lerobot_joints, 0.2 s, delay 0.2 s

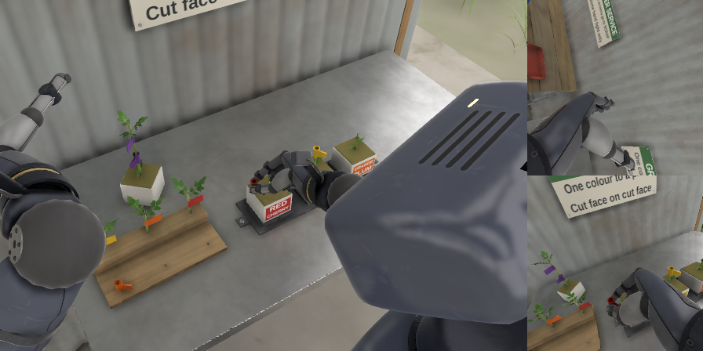R joints 13 30 -28 128 1 -71 98, 534 -131 144, 49 59 -64, 78 -62 4, 0, tips 15 36 124, 16 56 125, 7 45 63, -10 42 56, -22 42 51. L joints 56 30 -14 141 20 -106 144, 511 203 508, 83 -55 11, -55 -75 38, 96, tips 15 12 123, 21 -106 124, 4 -106 125, -13 -107 122, -28 -104 102. Torso joints 712. Camera 1 228 858, 56 -39 -73, -55 -83 2
{"right_j1.pos": 12.8, "right_j2.pos": 29.9, "right_j3.pos": -28.2, "right_j4.pos": 128.5, "right_j5.pos": 1.2, "right_j6.pos": -70.6, "right_j7.pos": 97.9, "right_grip.pos": 0, "right_thumb_x.pos": 15.0, "right_thumb_y.pos": 36.3, "right_thumb_z.pos": 123.9, "right_index_x.pos": 16.0, "right_index_y.pos": 56.2, "right_index_z.pos": 125.0, "right_middle_x.pos": 6.8, "right_middle_y.pos": 44.7, "right_middle_z.pos": 63.4, "right_ring_x.pos": -10.1, "right_ring_y.pos": 42.4, "right_ring_z.pos": 56.0, "right_little_x.pos": -22.0, "right_little_y.pos": 42.0, "right_little_z.pos": 50.8, "left_j1.pos": 56.1, "left_j2.pos": 30.0, "left_j3.pos": -14.0, "left_j4.pos": 141.0, "left_j5.pos": 19.8, "left_j6.pos": -106.0, "left_j7.pos": 144.3, "left_grip.pos": 100, "left_thumb_x.pos": 15.0, "left_thumb_y.pos": 12.0, "left_thumb_z.pos": 123.1, "left_index_x.pos": 21.1, "left_index_y.pos": -105.6, "left_index_z.pos": 124.2, "left_middle_x.pos": 4.0, "left_middle_y.pos": -106.2, "left_middle_z.pos": 125.3, "left_ring_x.pos": -12.6, "left_ring_y.pos": -106.9, "left_ring_z.pos": 121.5, "left_little_x.pos": -28.1, "left_little_y.pos": -104.4, "left_little_z.pos": 102.2, "t1.pos": 711.8}

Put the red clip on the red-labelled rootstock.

{"right_j1.pos": 12.8, "right_j2.pos": 34.5, "right_j3.pos": -22.1, "right_j4.pos": 125.3, "right_j5.pos": 6.9, "right_j6.pos": -67.2, "right_j7.pos": 97.3, "right_grip.pos": 0, "right_thumb_x.pos": 16.3, "right_thumb_y.pos": 49.6, "right_thumb_z.pos": 119.2, "right_index_x.pos": 17.9, "right_index_y.pos": 43.2, "right_index_z.pos": 119.9, "right_middle_x.pos": 6.7, "right_middle_y.pos": 44.1, "right_middle_z.pos": 63.8, "right_ring_x.pos": -10.2, "right_ring_y.pos": 42.6, "right_ring_z.pos": 55.8, "right_little_x.pos": -21.5, "right_little_y.pos": 41.7, "right_little_z.pos": 50.9, "left_j1.pos": 56.1, "left_j2.pos": 30.0, "left_j3.pos": -13.9, "left_j4.pos": 141.0, "left_j5.pos": 19.9, "left_j6.pos": -106.1, "left_j7.pos": 144.3, "left_grip.pos": 100, "left_thumb_x.pos": 15.0, "left_thumb_y.pos": 12.0, "left_thumb_z.pos": 123.1, "left_index_x.pos": 21.1, "left_index_y.pos": -105.6, "left_index_z.pos": 124.2, "left_middle_x.pos": 4.0, "left_middle_y.pos": -106.2, "left_middle_z.pos": 125.3, "left_ring_x.pos": -12.6, "left_ring_y.pos": -106.9, "left_ring_z.pos": 121.5, "left_little_x.pos": -28.1, "left_little_y.pos": -104.4, "left_little_z.pos": 102.2, "t1.pos": 711.7}
